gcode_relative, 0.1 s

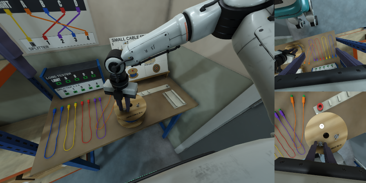R 421 -33 118, 0 0 -100, -46 -89 0, 27. L 380 231 404, 0 0 -100, 0 100 0, 128. Base. Camera 147 -22 518, 67 -19 -72, -28 -96 0

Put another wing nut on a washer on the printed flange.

T1 G91 G1 X0.0 Y0.0 Z0.0 A0.0 B0.1 C-8.9 S16.4
